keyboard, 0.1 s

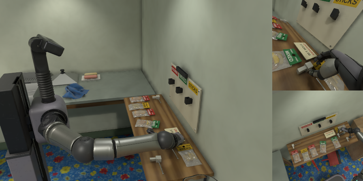R 158 651 818, -5 90 44, 81 -22 55, 26, tips 13 20 105, 20 59 105, 5 59 105, -9 34 55. Base. Camera 688, -1 41 91, 100 2 0

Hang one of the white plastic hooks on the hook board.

> f4 w2
